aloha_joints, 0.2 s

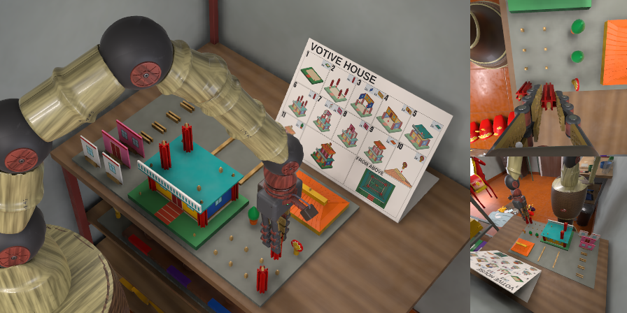R joints 31 16 37 95 0 32 -117, 482 -266 140, 0 0 -100, 100 -7 0, 21. Torso joints 257. Base. Camera -306 -777 1461, 52 41 -75, 62 -78 0
[0.532, 0.271, 0.644, 1.664, -0.001, 0.553, -2.034, 0.16, 0.257, 0.000, 0.000, 0.000]

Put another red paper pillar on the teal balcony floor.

[0.446, 0.214, 0.614, 1.689, 0.000, 0.622, -1.950, 0.14, 0.257, 0.000, 0.000, 0.000]
